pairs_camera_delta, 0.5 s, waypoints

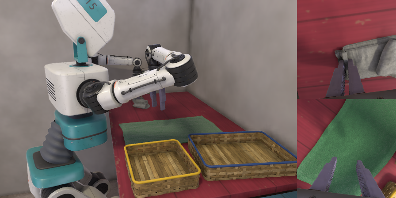R 48 33 1036, 8 93 36, 64 23 -73, 48. L -75 -8 1558, 1 95 31, 24 30 -93, 8. Base. Camera 474, 0 -95 -30

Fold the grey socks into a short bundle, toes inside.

R: position x=+0 y=+0 z=+0 | L: position x=+4 y=-17 z=-21 rotation rx=-0.3 ry=+2.7 rz=+1.3 grip=-1 | base forward=+0 left=+0 turn_left=+0.0
